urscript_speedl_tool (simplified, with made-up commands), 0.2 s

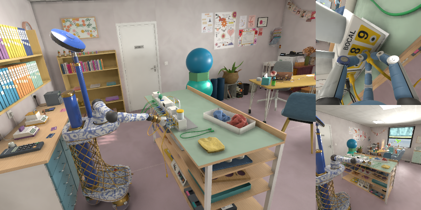R 78 752 1410, 82 51 26, -49 86 -15, 12, tips 0 -11 145, 13 7 146, -14 8 146. Base. Camera 1660, -3 36 93, 100 8 0

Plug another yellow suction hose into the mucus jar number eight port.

speedl(in_tool([0.000, 0.000, 0.000, 0.00, 0.00, 0.00]), a=5)
rq_move(235)
set_thumb([0.000, 0.005, -0.003])
set_index([-0.005, -0.001, -0.006])
set_middle([0.003, -0.003, -0.006])
set_base([0.000, 0.000, 0.00])
